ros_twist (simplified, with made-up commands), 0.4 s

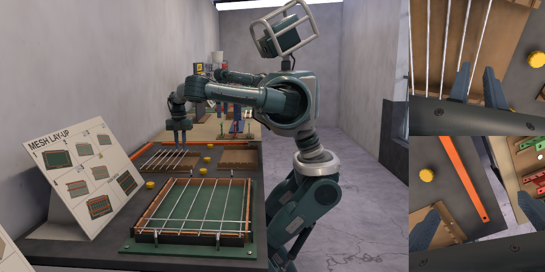R 329 -339 160, -1 -1 -100, -19 -98 1, 110. L 482 22 80, 0 0 -100, -100 0 0, 19. Base. Camera 146 1391 436, 16 -96 -22, -99 -15 -5

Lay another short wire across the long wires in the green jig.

right_twist: {linear: {x: 0.000, y: 0.000, z: 0.000}, angular: {x: 0.00, y: 0.00, z: 0.00}}
right_gripper: {position: 0.110}
left_twist: {linear: {x: 0.001, y: 0.002, z: -0.118}, angular: {x: 0.00, y: 0.00, z: 0.00}}
left_gripper: {position: 0.018}
cmd_vel: {linear: {x: 0.000, y: 0.000}, angular: {z: 0.000}}
